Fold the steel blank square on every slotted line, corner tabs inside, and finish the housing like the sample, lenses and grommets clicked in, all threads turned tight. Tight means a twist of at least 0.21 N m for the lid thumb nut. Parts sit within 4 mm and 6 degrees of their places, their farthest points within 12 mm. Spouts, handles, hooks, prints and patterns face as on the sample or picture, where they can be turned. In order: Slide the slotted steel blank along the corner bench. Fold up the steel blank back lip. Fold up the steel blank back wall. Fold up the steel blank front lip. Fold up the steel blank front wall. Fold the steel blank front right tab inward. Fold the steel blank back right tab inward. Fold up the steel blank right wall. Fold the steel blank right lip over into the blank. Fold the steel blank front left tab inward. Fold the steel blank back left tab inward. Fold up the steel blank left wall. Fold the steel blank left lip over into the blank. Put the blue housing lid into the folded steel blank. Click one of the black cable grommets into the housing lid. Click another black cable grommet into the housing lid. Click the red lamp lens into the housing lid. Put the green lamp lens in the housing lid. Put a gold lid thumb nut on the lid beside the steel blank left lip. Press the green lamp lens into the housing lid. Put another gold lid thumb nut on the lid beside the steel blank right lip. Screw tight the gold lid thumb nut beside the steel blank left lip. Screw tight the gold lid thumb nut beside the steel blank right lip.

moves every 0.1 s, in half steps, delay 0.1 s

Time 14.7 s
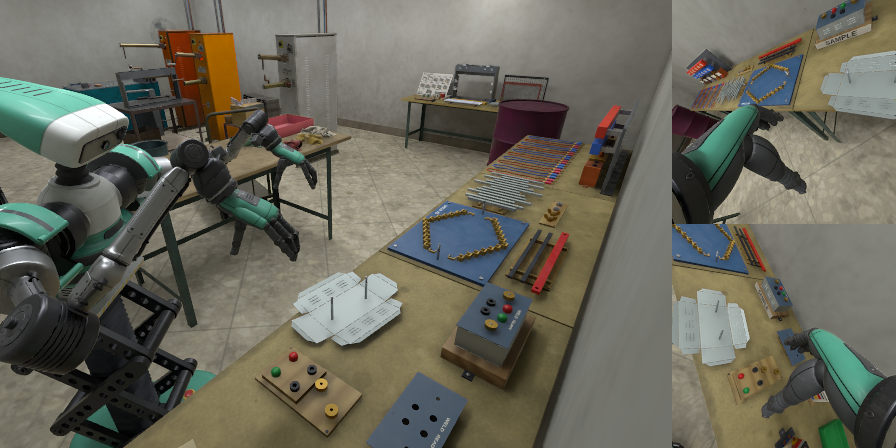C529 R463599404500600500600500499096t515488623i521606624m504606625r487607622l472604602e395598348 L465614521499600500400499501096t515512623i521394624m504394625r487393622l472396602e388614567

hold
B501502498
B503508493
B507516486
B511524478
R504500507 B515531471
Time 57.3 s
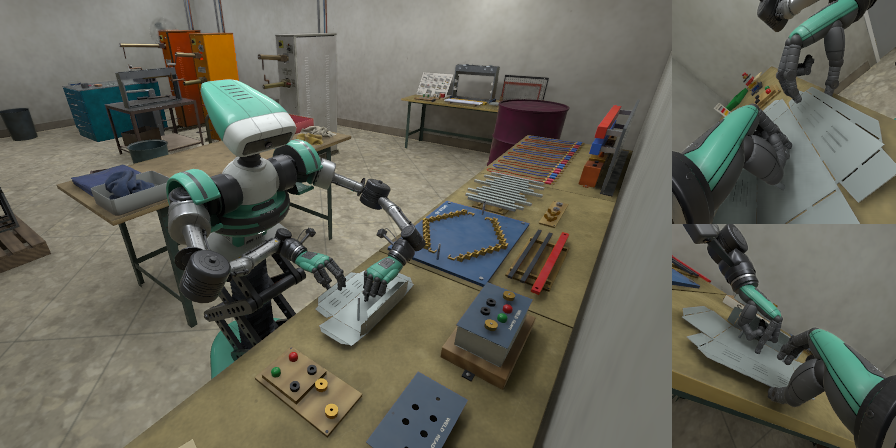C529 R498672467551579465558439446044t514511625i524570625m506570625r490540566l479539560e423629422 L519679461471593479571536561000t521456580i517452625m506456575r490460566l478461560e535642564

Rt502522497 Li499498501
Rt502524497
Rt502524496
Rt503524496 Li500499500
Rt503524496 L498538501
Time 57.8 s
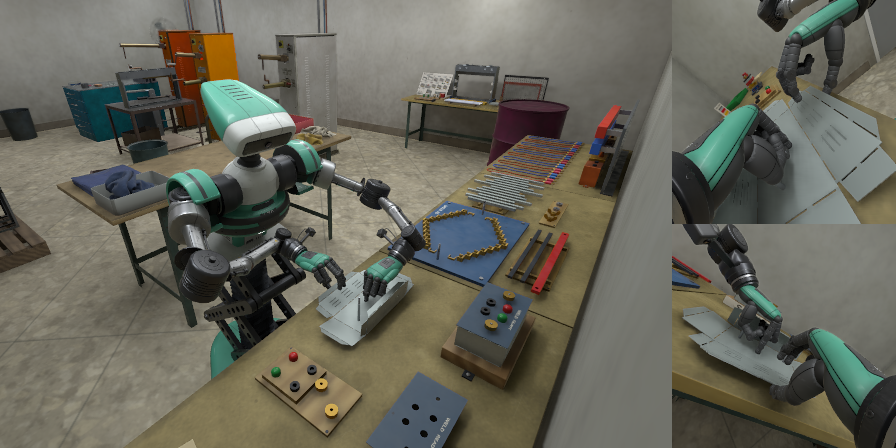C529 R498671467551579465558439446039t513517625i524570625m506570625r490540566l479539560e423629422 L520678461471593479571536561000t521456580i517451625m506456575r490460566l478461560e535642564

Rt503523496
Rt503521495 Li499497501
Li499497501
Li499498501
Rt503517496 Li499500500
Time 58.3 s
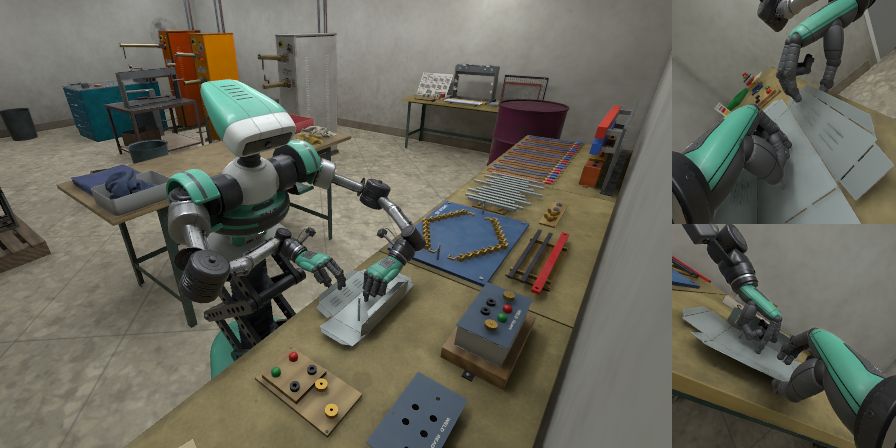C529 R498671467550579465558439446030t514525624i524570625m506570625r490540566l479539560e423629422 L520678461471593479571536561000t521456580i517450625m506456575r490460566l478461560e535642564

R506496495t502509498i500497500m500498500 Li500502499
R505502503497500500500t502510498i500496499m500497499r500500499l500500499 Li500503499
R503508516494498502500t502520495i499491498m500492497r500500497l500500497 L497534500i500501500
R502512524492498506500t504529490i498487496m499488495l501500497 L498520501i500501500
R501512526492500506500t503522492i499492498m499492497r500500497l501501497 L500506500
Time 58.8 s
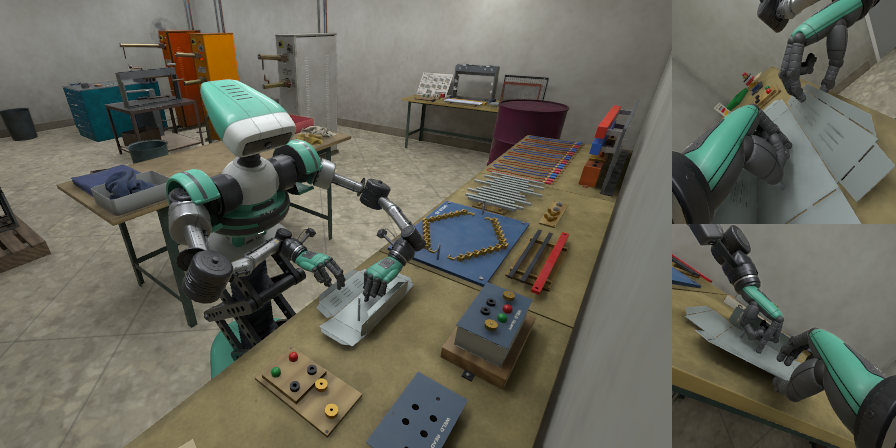C529 R497672468550578464559438448021t514530623i523565624m506566624r490540565l478539559e425630423 L519678461471593479571536561000t521456580i517452625m506456575r490460566l478461560e535642564

R501506517495500504500t501489502i501507502m500506503r500500502l500500502 L499490498
Rt501482504r500500502l500500502 L497478500
Rt500479504i501508502 L497478500
Rt500494501r500500502l500500501
Rt500501500 L500498500500498500500i500499500
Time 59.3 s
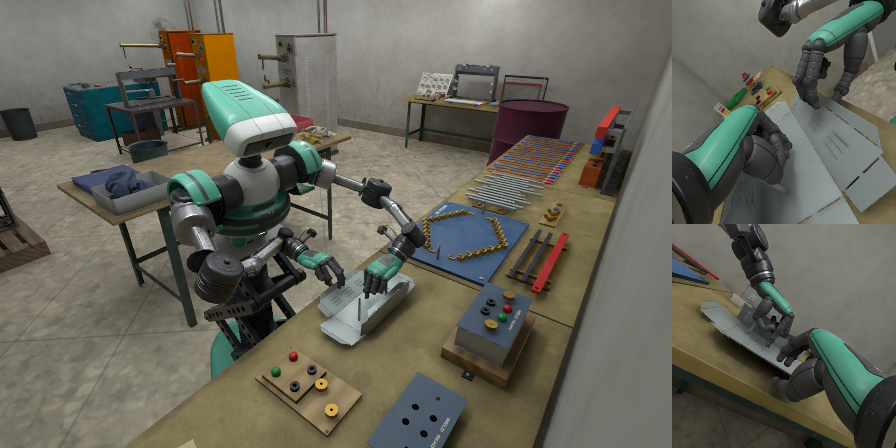C529 R498674472548579461561438450028t515524624i523567625m506567625r490540565l479539559e429632426 L520675461472594481571534561000t521456580i517453624m506456575r490460566l478461560e536640564

Rt500507500i500498500m500498500
Rt500507500i500496500m500496500
Ri500496500m500496500 Li500498501
Rt500505500i500496500m500496500 Li500498501
Rt500504500i500496500m500496500
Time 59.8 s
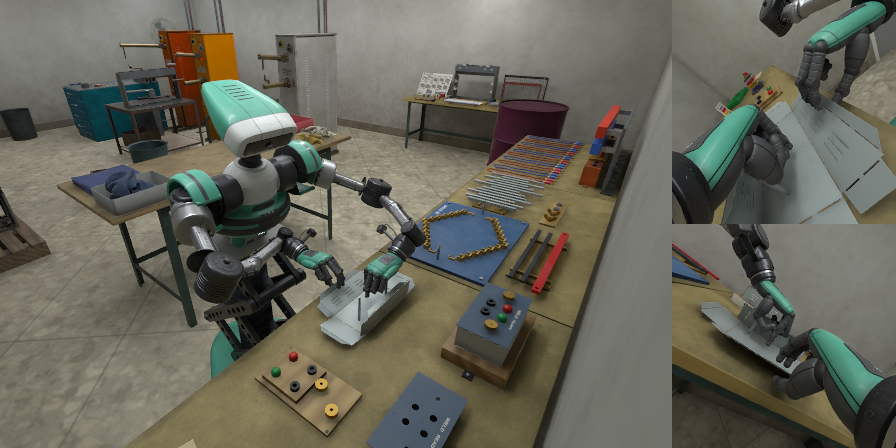C529 R498674472548579461561438450020t515530624i523564625m506564625r490540566l478539559e429632426 L520675461472594481571534562000t521456580i518454624m506456575r490460566l478461560e536640564

Rt500504500i500495500m500496500
Rt499504500i500495500m500496500
Rt499504500i500495500m500496500
Rt500505500i500495500m500496500
Rt500505500i500499500m500495500
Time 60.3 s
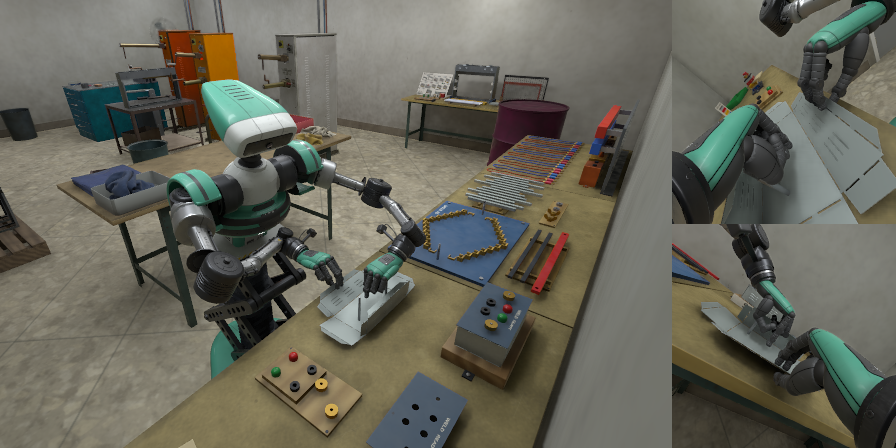C529 R498674472548579461561438450007t515536624i524558626m506558625r490540566l478539559e429632426 L520675461472594481571534562000t521456580i518452625m506456575r490460566l478461560e536640564

Rt500505500i500501500m500501500
Rt500501499i500497499m500499499
Rt503522490i497486495m499488494r500500498l501500499
Rt506540474i495475488m498477487r500500497l501500497
Rt510550459i493469482m498471480r500500497 L500496500
Rt510549460i494471483r500500497l501500497 L501470502
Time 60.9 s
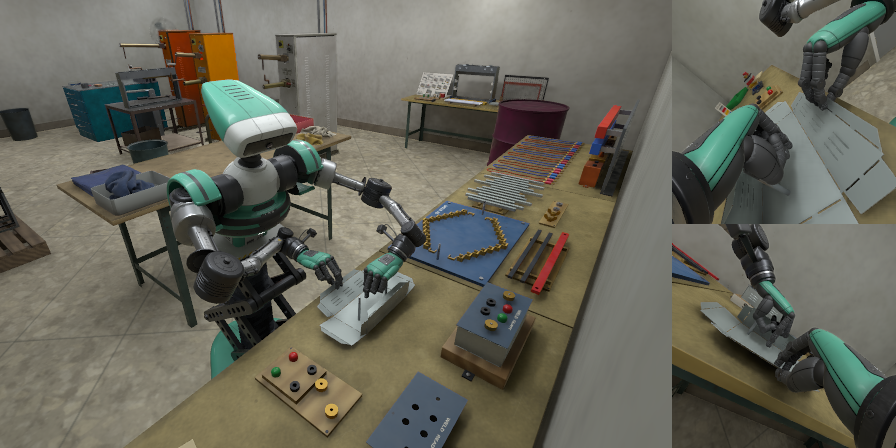C529 R498674472548579461561438450000t515542624i523555625m506556625r490540565l479539558e429632426 L520675461472594481571534562000t521456580i518452625m506456575r490460566l478461560e536640564

Rr500500497 L502444506500496500500
Rr500500497l500500498 L507440515500484500500
R498502501t509548461r500500497l500500498 L511454522500470500500e509474558
L515470527499464498500
R498502501503500503500r500501497l500501498 L513480528499462498500
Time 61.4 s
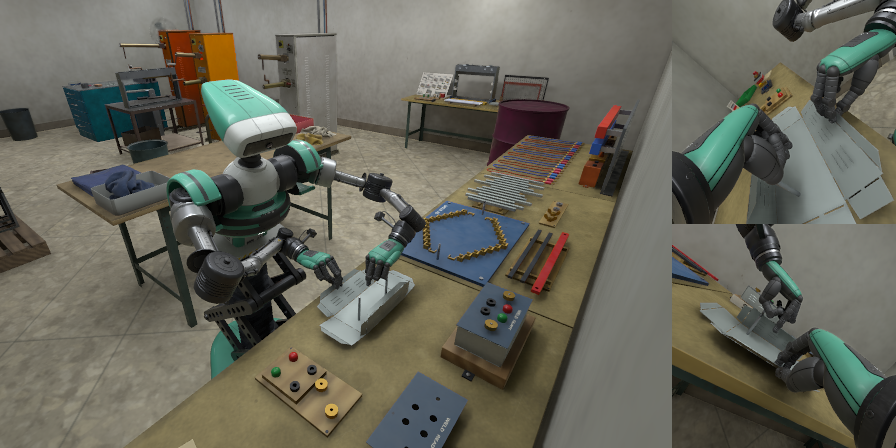C529 R498674472548578461560438450000t515543623i523554625m506556625r491540560l479539554e429632426 L521664464475594478563534570000t521456580i518452625m506456575r490460566l478461560e538636571

R502500499512500514500 L512488527500462500500
R503498497519500526500e483486486 L513490525500462500500
R505496496523498530500r499501499l500501499 L515490527500464500500
R506498495524498532500 L516490528499464498500
R506498495526500531500 L519494529499462498500
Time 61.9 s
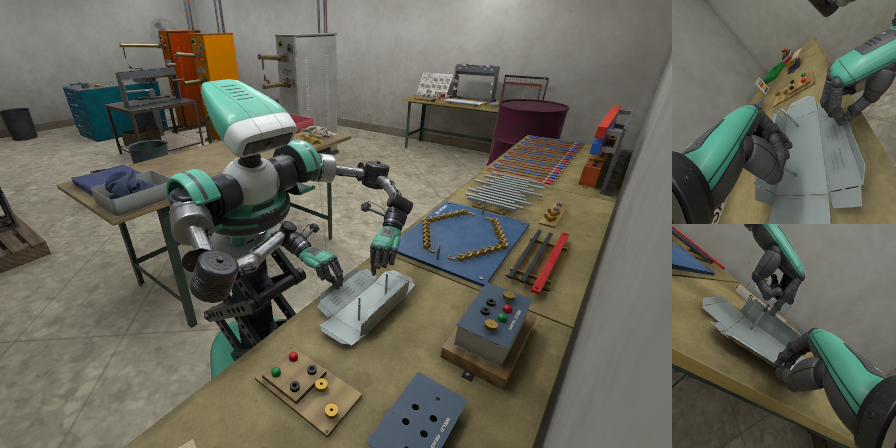C529 R498673472537587469568452444000t515543623i523554625m506556625r490541557l479540552e426630424 L525661470484594470536533587000t521456580i518452625m506456575r490460566l478461560e537630588

R506500495526500531500r500501499l500501499 L522496529500462500500
R506500495526500531500e489490491 L527496532500464500500
R506502495526500531500e494486492 L531498534500464500500
R506502495526500531500m498475484r500501499e495494497 L535504536500462497500
R506502495526500531500e496498498 L535504536500462497500
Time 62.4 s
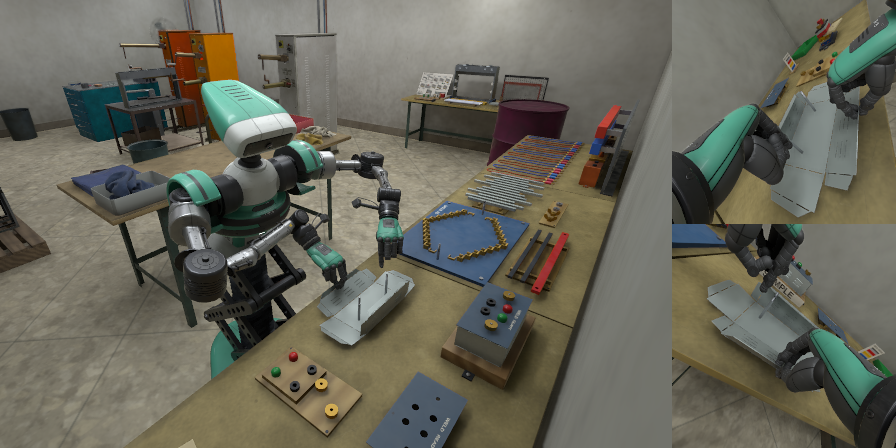C529 R499673471513599490576483437000t515542623i523553625m506553623r490542556l478542551e423627422 L532660478496594467506533594000t521456580i518452625m506456575r490460566l478461560e533625601

R506504495525500534500 L536506537500462500500
R506506495525498534500 L538506536500462500500
R506506495524498532500 L539506535500464500500
R505506496523498530500 L535506533500466500500
R502506499515500521500t509550460m498478485 L529504528500470500500
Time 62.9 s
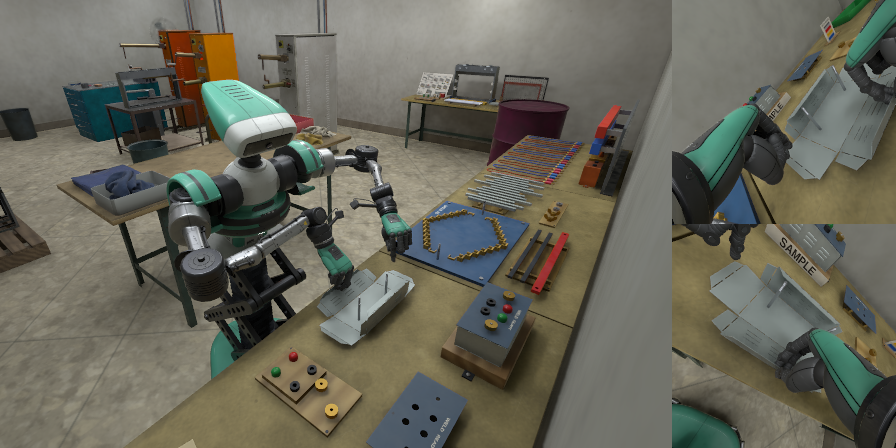C529 R500672470488598512576517438000t515542623i523553625m506552624r490543555l478542551e423627422 L543661487509594468474534591000t521456580i518452625m506456575r490460566l478461560e529622610

L522502520502478499500
L512500511500488497500
hold
L501500502500500500500
L500500500
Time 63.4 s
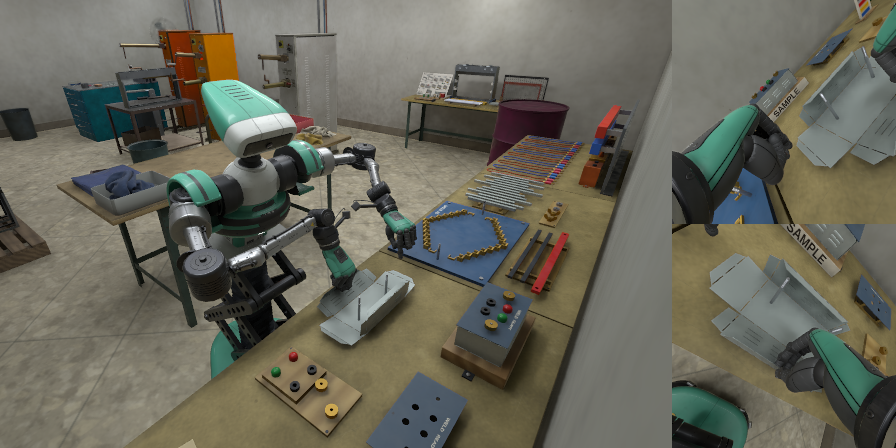C529 R500672470480596519574527439000t515542623i523553625m506552624r490543555l478542551e424627423 L548662492515594469460534585000t521456580i518452625m506456575r490460566l478461560e527621613

hold
hold
hold
R500508500508498516500
R503508497516498526500
R503508497515498521500
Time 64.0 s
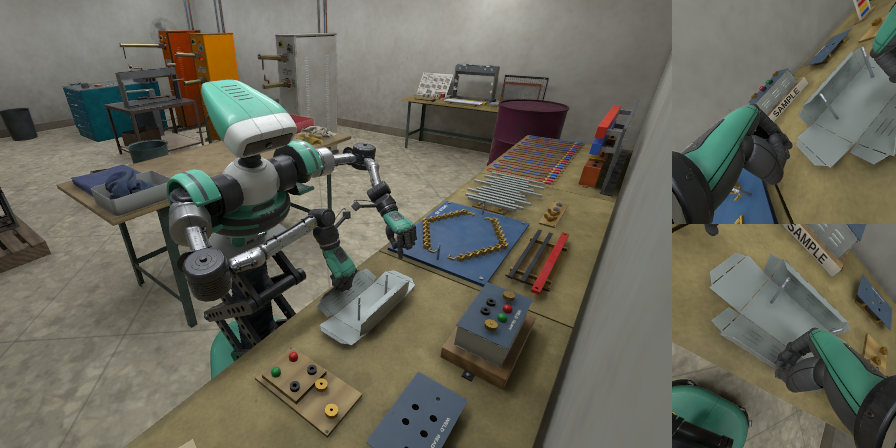C529 R500672470477595520574530440000t515542623i523553624m506552624r490543555l478542551e425627423 L548662492515594469460534585000t521456580i518452625m506456575r490460566l478461560e527621613

hold
Rt509551459i494475485
hold
hold
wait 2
R495506504491500492500t503531484i497487494m499489494
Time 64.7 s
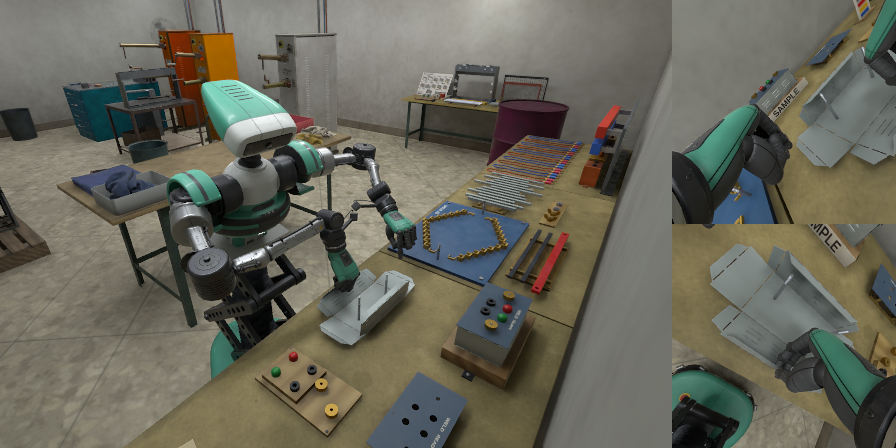C529 R500672470470592526571540442000t515541624i523552624m506551624r490543555l478542551e426628424 L548662492515594469460534585000t521456580i518452625m506456575r490460566l478461560e527621613

R494504505482500481500t500499500i500499500m500499500
R494504505487500485500i500501500m500501500
R496502501495500494500t500499500i500502500m500501500
Rt500500499i500503500m500502500e499494498
Rt500499499i500503500m500503500
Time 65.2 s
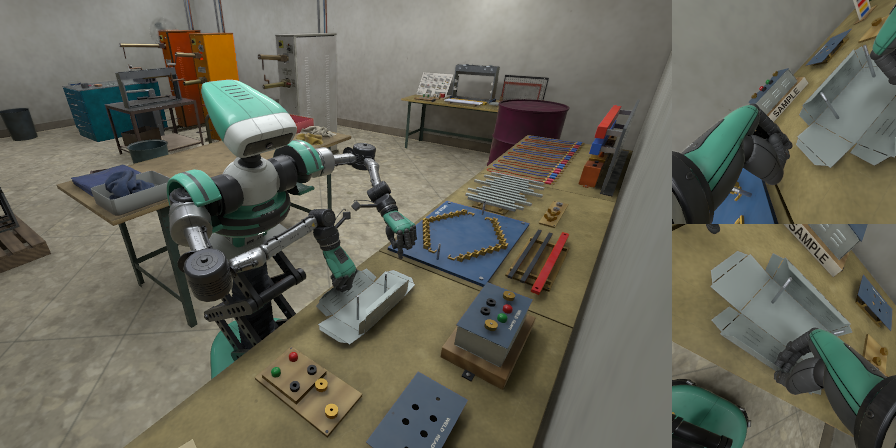C529 R500673470479596518574528439000t515538624i523553624m506553624r490543555l478542551e425628423 L548662492515594469460534585000t521456580i518452625m506456575r490460566l478461560e527621613

Rt500491499i501511501m500511500r500499504l500499503
R499502498t500489500i501517501m500515501
Rt500492501i501518502m500515501r500498506l501498506
R500498500i500516501m500507501r500499504l500499503 L499500498
R500478500t500497501i500514501m500506501r500500504l500500503 L491498492500510500500
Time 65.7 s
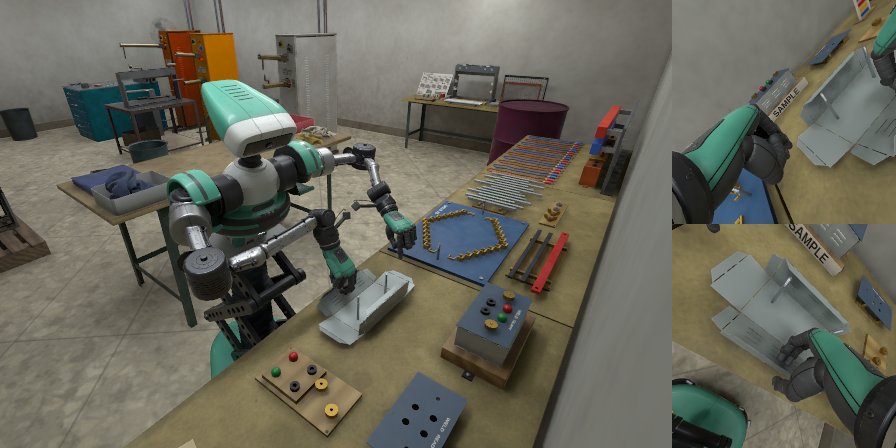C529 R500673470479596518574528439027t515527624i524569624m506569625r490541561l478540556e425627423 L548662492515594469460534585000t521456580i518452625m506456575r490460566l478461560e527621613

R499454498499500498500t500496500i500511500r500500503l500500502 L482496481500520500500
R497448500494500490500i500498500m500501500 L473494473500530500500
R494458499487502482500i500491500m500498500r500500502 L465494467500536503500
R493478498481502474500r500500502l501500501 L464494463500538503500
R492490499478502471500 L462494461501538502500e520506465
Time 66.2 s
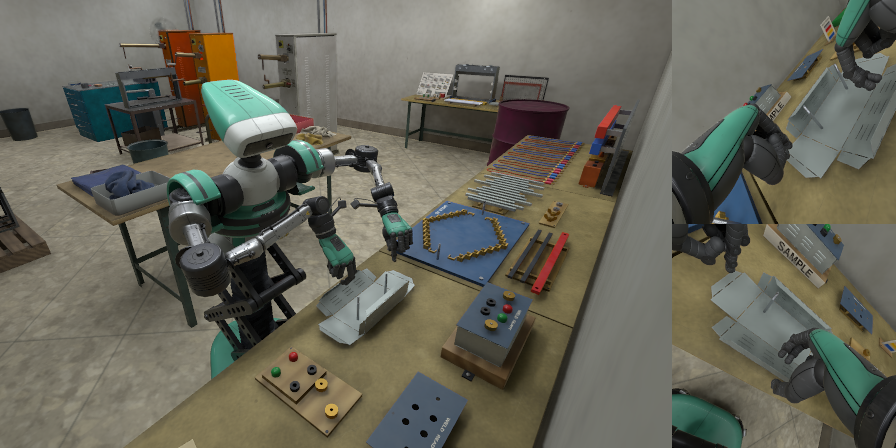C529 R499663470488599512576517437034t515524624i524573625m506571625r490541565l478540558e424623422 L541661486506594467480534592000t521456580i518452625m506456575r490460566l478461560e529622610

R493498501477502470500 L464494463500540500500e520504462
R493498501477504470500l500499501 L464494463498540501500
R491498502477504470500e496496495 L466498466498540501500
R493498501479502468500e496496498 L469498466500540500500
R493500501479502468500 L473500468501540502500
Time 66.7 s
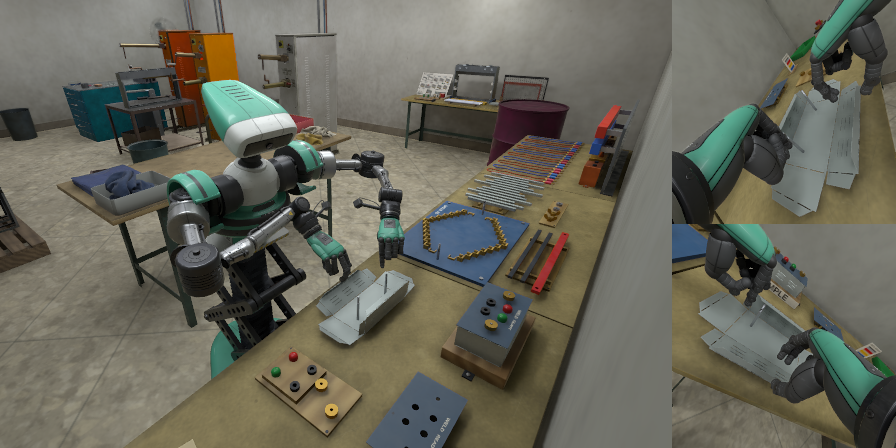C529 R499662469515598491574482435032t515523624i524571625m506570625r490541566l479539560e422622421 L531660476494594467514534593000t521456580i518452625m506456575r490460566l478461560e534625600

R492500499477502470500 L477504470501540502500
R491500502477502470500 L481508471501540502500
R491500502477502470500 L483508473498538501500
R493506501478502471500e514506507 L483512473498538501500
R494516499481502471500 L485512473500540500500
